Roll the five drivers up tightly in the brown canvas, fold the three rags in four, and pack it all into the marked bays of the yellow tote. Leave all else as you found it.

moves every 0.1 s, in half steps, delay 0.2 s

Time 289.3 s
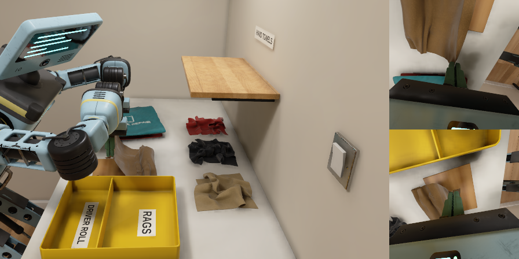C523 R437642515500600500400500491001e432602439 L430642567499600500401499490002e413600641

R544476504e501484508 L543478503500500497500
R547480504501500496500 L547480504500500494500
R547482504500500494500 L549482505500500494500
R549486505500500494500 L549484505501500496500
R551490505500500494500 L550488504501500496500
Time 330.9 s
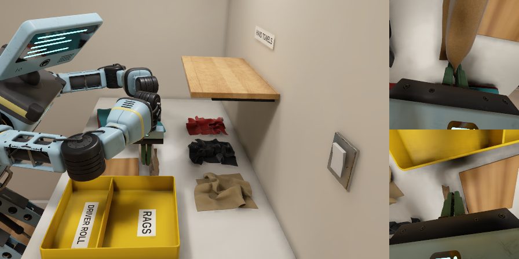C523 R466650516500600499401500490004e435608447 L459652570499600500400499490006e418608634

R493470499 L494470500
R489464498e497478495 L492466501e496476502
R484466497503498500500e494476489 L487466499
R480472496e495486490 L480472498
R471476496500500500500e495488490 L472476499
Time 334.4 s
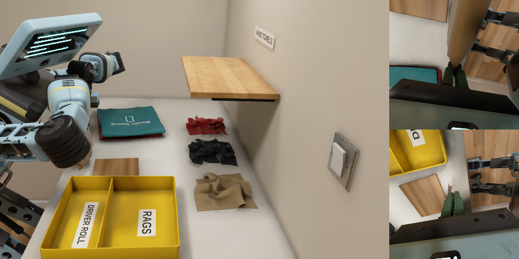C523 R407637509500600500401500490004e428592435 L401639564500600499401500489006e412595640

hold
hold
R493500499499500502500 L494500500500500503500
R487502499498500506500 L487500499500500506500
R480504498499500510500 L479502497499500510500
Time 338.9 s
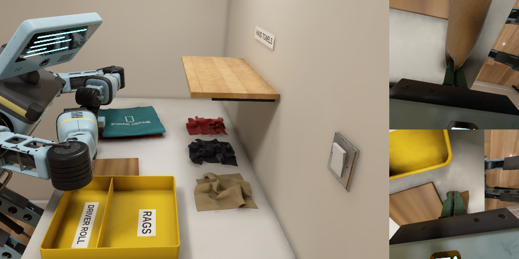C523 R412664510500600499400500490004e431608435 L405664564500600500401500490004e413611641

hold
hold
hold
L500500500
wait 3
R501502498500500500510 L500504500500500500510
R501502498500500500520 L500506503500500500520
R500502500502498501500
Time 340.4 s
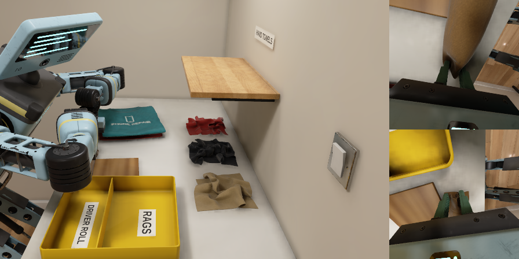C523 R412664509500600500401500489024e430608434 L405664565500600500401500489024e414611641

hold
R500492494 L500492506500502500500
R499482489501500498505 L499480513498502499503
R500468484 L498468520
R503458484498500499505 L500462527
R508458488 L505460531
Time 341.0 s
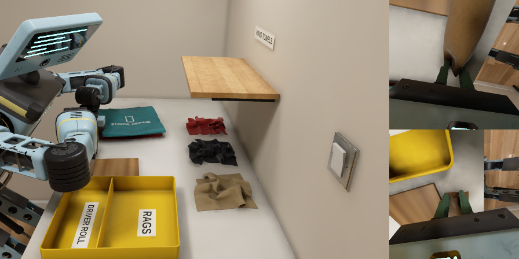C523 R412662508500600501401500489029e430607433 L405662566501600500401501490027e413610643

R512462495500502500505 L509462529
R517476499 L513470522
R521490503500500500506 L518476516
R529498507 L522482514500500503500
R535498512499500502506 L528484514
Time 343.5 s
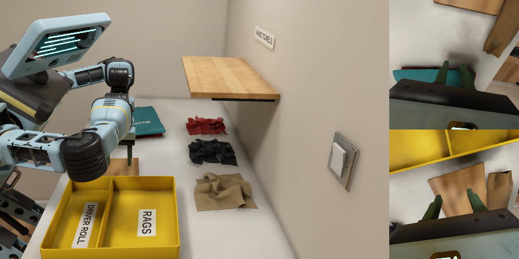C523 R443651514501600500400501490060e439603437 L432647578500600500400500490027e413604651

hold
hold
hold
hold
R506496502498494499500 L506498502498494499500
R512492508498486496495 L512496505498486496500
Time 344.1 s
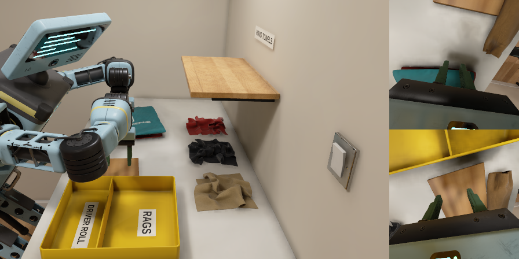C523 R443652514501600500400501490060e439603437 L432647578500600500400500490027e413604651

R521488513500476494500 L520494507500476494500
R528486514498470493491 L526494510498470493500
R532486515497468492500 L530494511497468492500
R532488518497468492497 L533496511497468492500
R532490518498468493500 L535496509498468493500
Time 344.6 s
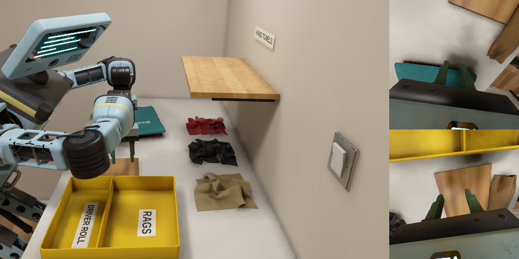C523 R447649517504600499403504474051e440602440 L436646579504600499403503474027e412603653

R536492516498468493496 L536496510498468493497
R538492517498468493500 L536498510497468492497
R539494519497468492497e506490521 L539498510497468492497
R541496520497468492500 L540498512498470493500e500494500
R541496520498468493497 L542498510498468493500e501494498
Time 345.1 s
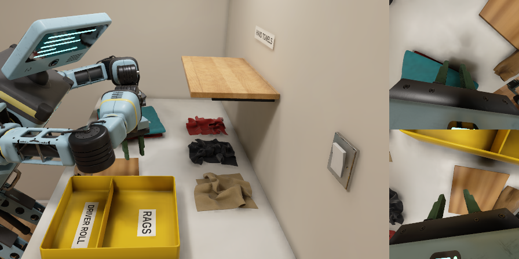C523 R457646521511599499416509446044e442601446 L446644582511599499416509446027e411603653

R541496520498470493500 L543500509497468492500e503498497
R542498521497470492496 L543500509497468492500
R545500521498468490500 L546500508497470492500
R545500521497468492500 L547500507497470492500
R547502520495468490500 L549502508495468490500
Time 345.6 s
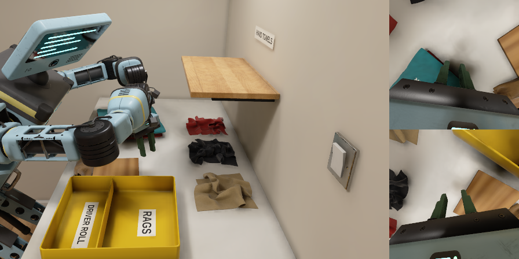C523 R468645527518598500436512424034e443600452 L457644585518598500437512424024e412603652

R550504522494468489496 L550504509494468489500
R552508522491470489500 L553508506491470489500
R554510523491470489497e505496534 L556512506491470489500
R557512523491470489500 L559514509491470489500
R558514525492470488500 L562516509491470489497
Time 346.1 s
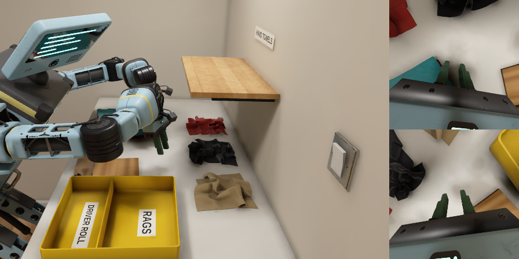C523 R481646533526597501463511408030e445600459 L471645587526597501462511408024e414604650

R558518525494470489500 L563520507491470489497e513512485
R561518524492470491495 L564520509491470489500e514506481
R564518524491470489500 L566520507492470488500
R563518526492470488500 L566520507492472488500
R551522521495476490500 L553522506494478492500
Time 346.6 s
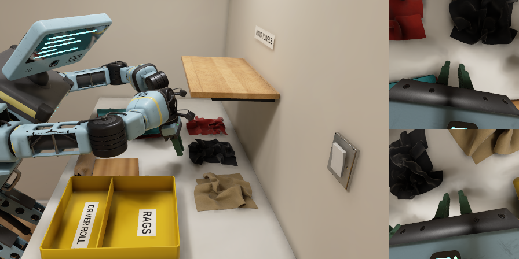C523 R497651540534594502491505401022e446602469 L487650590534594502491506401021e417607646

R539512516495484493500 L541514504495484493500
R519506509498492496500 L520506502497490495500
L504502501
L500500500500500500500
hold
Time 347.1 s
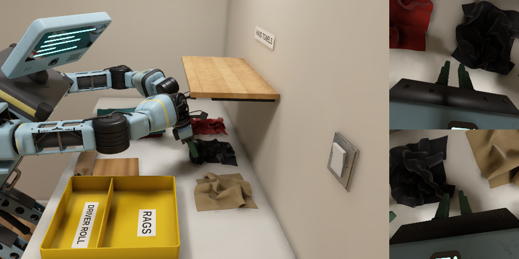C523 R509654545540592504510500400022e446605477 L500654592540591504510500401021e421610641

L500500500
R502500501
R503500503499498502500 L503502500500504503500
R507502504499494504500 L511504499500508506500
R513504506499492507500 L517508499499512510500
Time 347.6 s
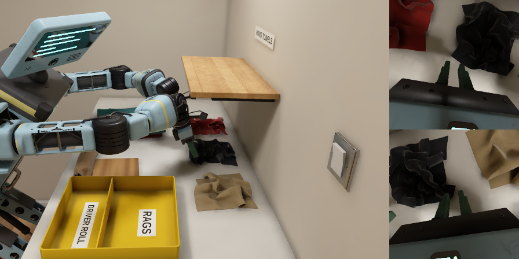C523 R509654545541591504510500400022e446605477 L500654592540591504510500401021e421611641

R515506508499492507500 L518510497499516513500
R515508508499492507500 L518512497501518514500
R513510506498490509500 L517512499501520514500
R512512505498490509500 L516514500499518513500
R509514505499492510500 L514514499499518513500
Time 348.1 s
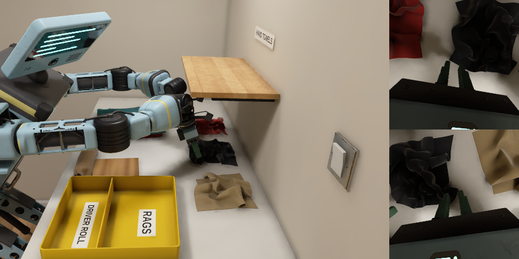C523 R512655546535594505517500401022e446606482 L504656591532595500498501400021e424611636

R507514504499492507500 L513514498502518513500
R505514504499492507500 L510514498502516513500
R503518503499494507500 L507516498502514515500
R502520504499494507500 L508516499504514517500
R502518501498496506500 L506514500505512512500
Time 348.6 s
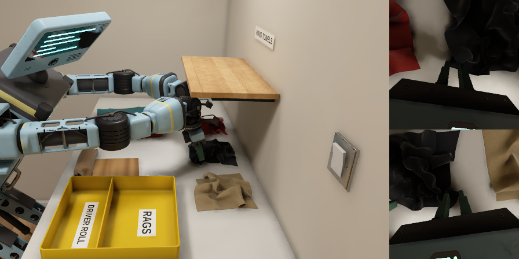C523 R514659547526596506525500403022e444609491 L508660591519598496481500402021e428612627

R500514500 L503510500503508508500
R500508500 L502504501502504504500
R500502500500500500500
hold
L500500500
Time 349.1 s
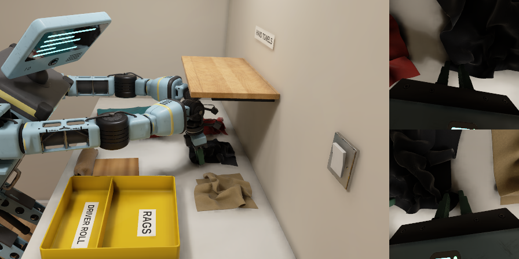C523 R515663548522597506528500404022e443611496 L509664591508600497472500404021e431612617

hold
R503500500
R503508500 L500506500
R502514501502500501500 L500512500
R502512501 L500512500
R502508501500500500497 L501508498
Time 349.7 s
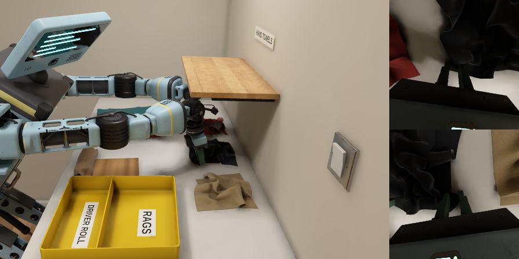C523 R515664548522597506528500404022e443611496 L509664591508600497472500404021e431613617

R502510501500500500496 L501508498
R502508501
hold
hold
hold
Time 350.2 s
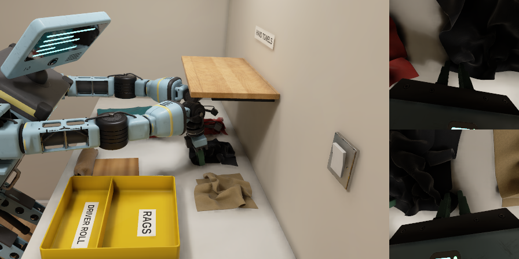C523 R515665548522597506528500404018e442612497 L509665591509600497472500404021e431613617

hold
R500508500500500500503
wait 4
R500508500499500502495 L500508500500500500496
hold
hold
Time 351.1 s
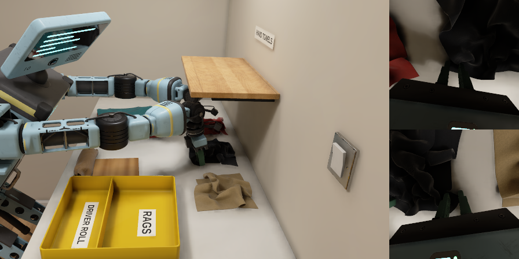C523 R515665548522597506528500404021e443612497 L509665591509600497472500404021e431613617

hold
R502508501502500501496 L500506500500500500496
hold
L502508501500498500497
R500506500
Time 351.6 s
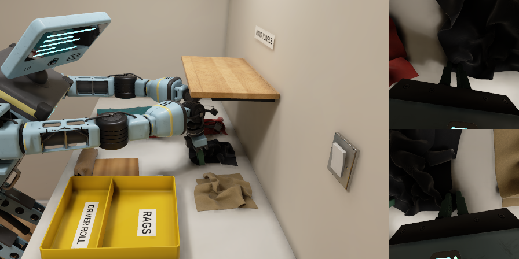C523 R515665548522597507528500404012e442612498 L509665591509600497472500404013e431613617

R500508500500500500497 L502508501502500501497
R500508500500500500497
R500508500499500502497 L502506501500500500503
hold
R502508501500500500505 L502508501500500500497
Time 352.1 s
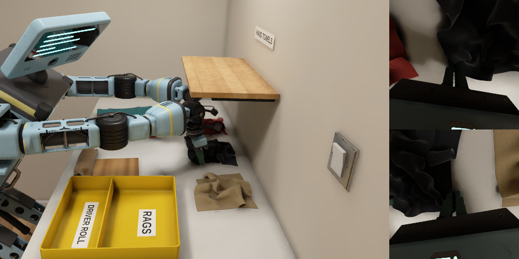C523 R515665548522597507528500404003e442612497 L509665591509600498472500404006e431613617

hold
hold
R500508500499500502497 L502506501499500502505
hold
R500508500500500500507 L500508500
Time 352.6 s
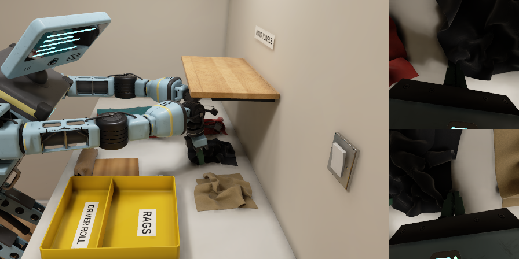C523 R515665548522597506528500404003e442612497 L509665591509600497472500404003e431613617

hold
hold
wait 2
R500508500499500502495 L500508500502500501495
hold
hold
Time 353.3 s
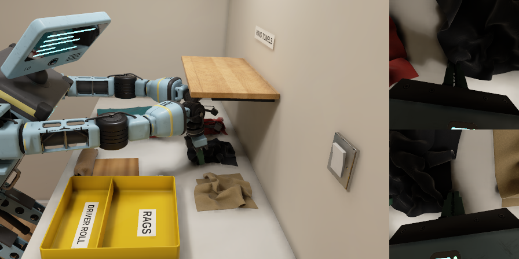C523 R515665548522597506528500404004e442612497 L509665591509600497472500404004e431613617

hold
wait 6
R499502502 L499502502498500499500
R494496500501500498500 L497496500498500496500
R494490500 L497492500
R497488497501500498500 L496490499500500497500
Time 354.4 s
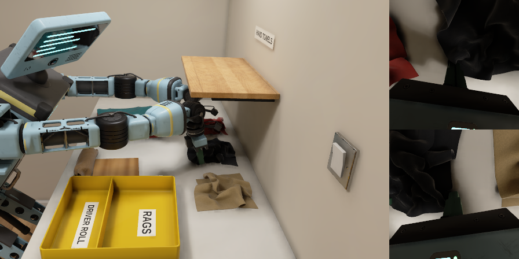C523 R515665548522597506528500404000e442612498 L509665591509600497472500404002e431613618

R497492500 L497492500500500497500
hold
hold
hold
hold
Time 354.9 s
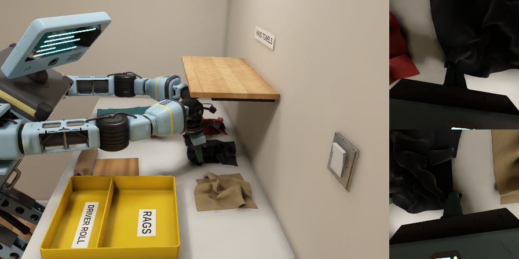C523 R514663548523597507528500404000e444611494 L508663591512599497472500404002e430613621

hold
R502500494500506500512
R508502488500510500523
R510502485500512500500
R509502487500512500500
hold
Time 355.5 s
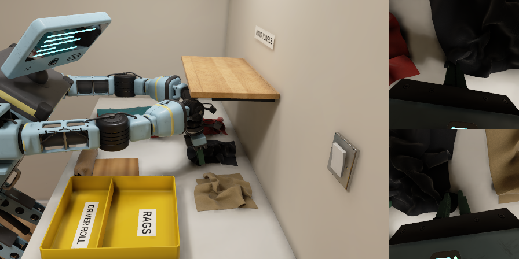C523 R515663546523597506523500403023e444611493 L508663591512599497472500404002e430613621

hold
hold
R500506497
R502514494499500502500
R504516493
R501512498
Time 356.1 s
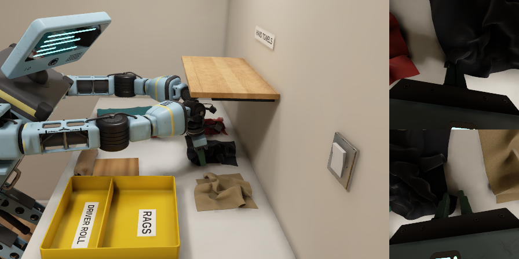C523 R516663545523597505519500402023e444611493 L508663591512599497472500404002e430613621

R501510498
hold
R501508498
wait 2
R501506498
hold
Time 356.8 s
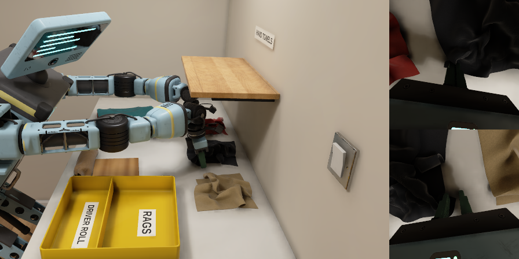C523 R517665544523597505519500402023e443612494 L508663591512599497472500404002e430613621

hold
R500506500500500500495
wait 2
R500508500
R500508500499500502496
hold
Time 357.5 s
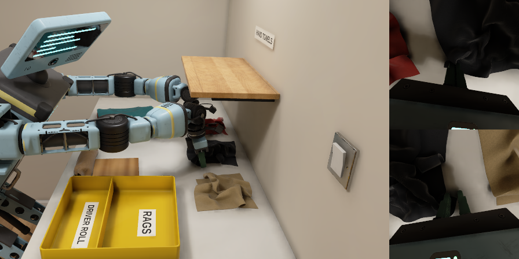C523 R516665544523597505519501402018e443612494 L508663591512599497472500404002e430613621

R500506500498500499495
hold
R500508500
hold
R500508500499500502497
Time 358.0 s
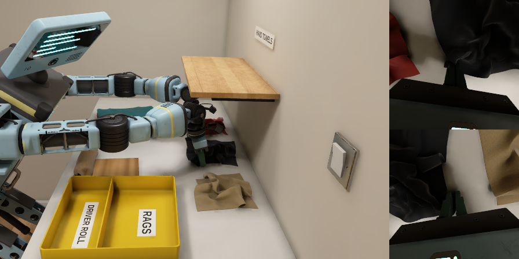C523 R516665545523597505519500402009e443612494 L508663591512599497472500404002e430613621

R500506500
R500506500500500500505
R500508500500500500500
R500508500500500500495
R499506502
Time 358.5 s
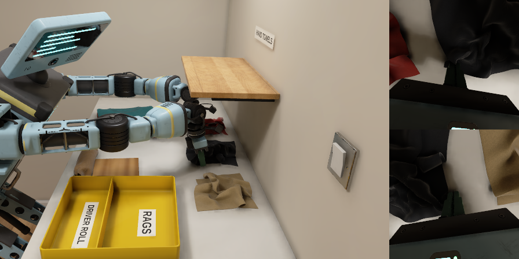C523 R516665545523597505519500402005e443612494 L508663591512599497472500404002e430613621

hold
R500508500
hold
hold
R500506500
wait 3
R493494499500504497500 L498494499498498493500
R484480497501506493500 L491484498495494488500
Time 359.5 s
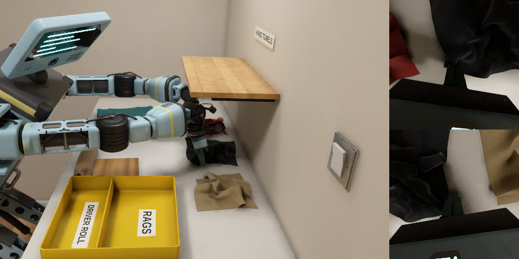C523 R516665545523597505519500402001e443612494 L508663591512599497472500404002e430613621

R473466492502508489500 L478474494495492485500
R460460488501512487500 L467468492496490480500
R449462482501514487500 L457466489496490480500
R442466478499514489500 L450468488495490482500
R440470474499512489500 L446470482496492483500
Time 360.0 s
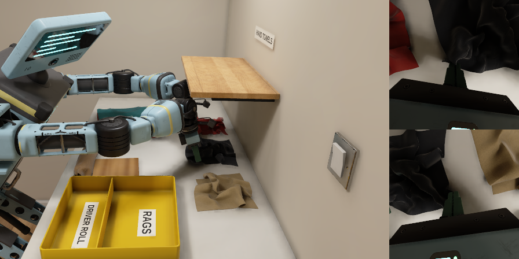C523 R511659543531595504513500401001e446609481 L504658590524597495478501403002e426613633

R442470473499512489500 L445472481498492485500
R443470471501514490500 L448468481496490483500e478486534
R446466474501514490500e493470459 L451464483496490483500
R452460476500512494500e492468469 L455460484498492490500
R458454479498512499500 L458456484500492497500
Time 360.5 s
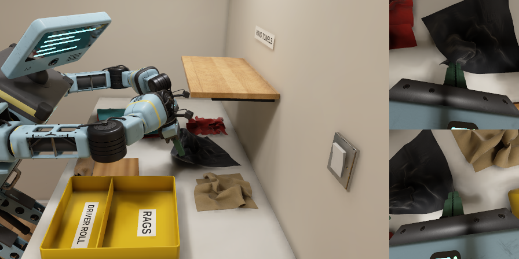C523 R495650536542591500500500400001e446604464 L490649585540591495487500401002e418611646

R460452478500512503500 L461452484500492503500
R462448480499512504500 L461448484500492503500
R463442481499512504500 L462442485500492503500
R465440480500512503500 L465440485500494503500
R469438478500512503500 L469438484500494503500
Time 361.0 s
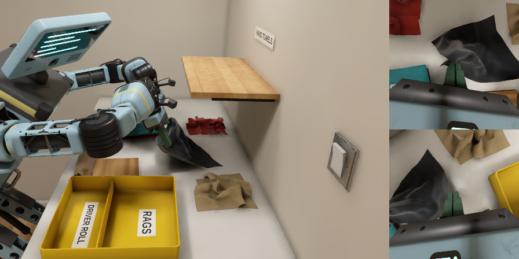C523 R484637530544590495489500401001e444596458 L479637580544590497494500400002e416605647

R472438478499512502500e484448491 L470438482500492503500e502458483
R473438479499512504500e478438491 L472438483500492503500
R475438480500514506500e480448493 L475438483500494506500
R477440480503512508500 L478440483501494508500e498442475
R479440479504512511500 L479440482501494511500e496440475
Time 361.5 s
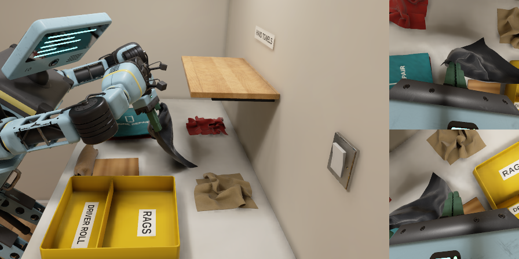C523 R475620524541591490477500403001e440584455 L470620576542591500501500400002e417595643

R480438474504512511500 L477438480499494513500e499452470
R481438476504512511500 L479438482499494513500e502460467
R483438477504512511500 L483436480499494510500e502462464
R484440478504512511500e481466497 L486440480499494510500e502462459
R487452481502510510500e477462496 L488452484499494510500e499466467
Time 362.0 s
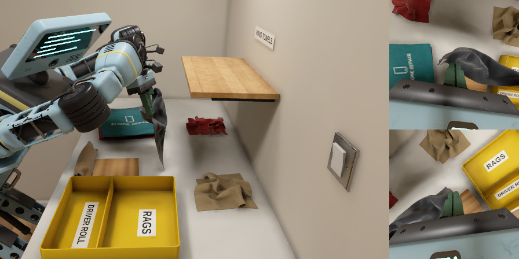C523 R469604518531594489466500406001e436576453 L464603571533595502506500400002e418581635

R492464485502506507500e481470497 L491464489500496506500e493468478
R498482493 L497482495500498503500e494480489
L501494498
hold
hold
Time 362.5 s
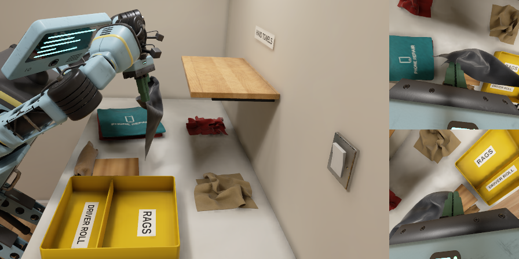C523 R467592514523597489459500409001e432569452 L461592567526597503510500401002e417573628

hold
hold
R500500500
hold
hold
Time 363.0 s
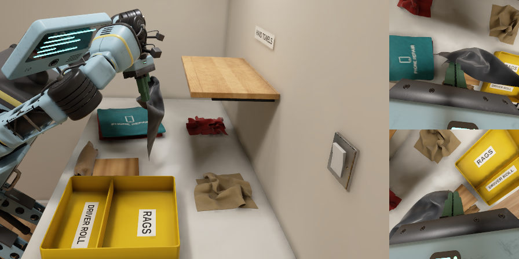C523 R467592514523597489459500409001e432569452 L461592567526597502510500401002e417573628

hold
hold
hold
hold
hold
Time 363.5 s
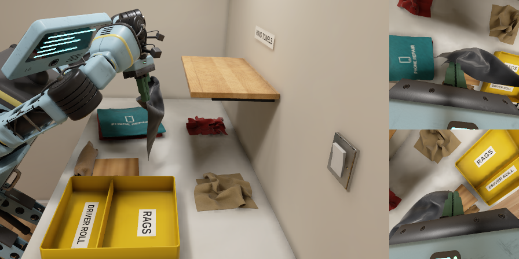C523 R467592514523597489459500409001e432569452 L461592567526597502510500401002e417573628

hold
hold
hold
hold
hold
